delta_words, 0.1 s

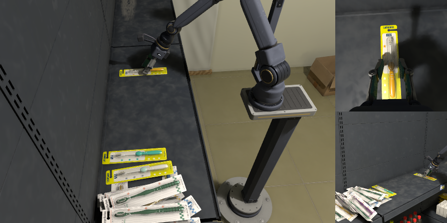R -102 747 971, -54 84 -4, -8 0 100, 38. Camera 769, 0 73 68, 100 0 0

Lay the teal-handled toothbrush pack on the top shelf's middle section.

R right 4 up 14
